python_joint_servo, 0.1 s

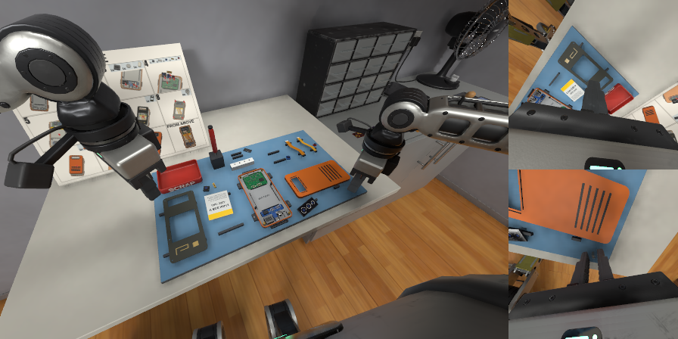R joints 68 83 -76 124 83 -84 3, 332 -346 31, 0 0 -100, 60 -80 0, 16. L joints 100 38 -88 120 101 -93 32, 348 107 140, 0 0 -100, 78 63 0, 0. Torso joints 383. Base. Head -15 47. Camera 117 -20 405, 65 -17 -74, -26 -97 0
right.servo_j([1.180, 1.455, -1.333, 2.160, 1.448, -1.474, 0.057])
right.gripper.move(0.016)
left.servo_j([1.748, 0.661, -1.543, 2.102, 1.761, -1.620, 0.555])
left.gripper.move(0.000)
torso.move(0.383)
base.move(0.000, 0.000, 0.000)
head.move(-0.260, 0.828)

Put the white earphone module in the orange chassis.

right.servo_j([1.204, 1.460, -1.308, 2.167, 1.479, -1.513, 0.056])
head.move(-0.262, 0.828)
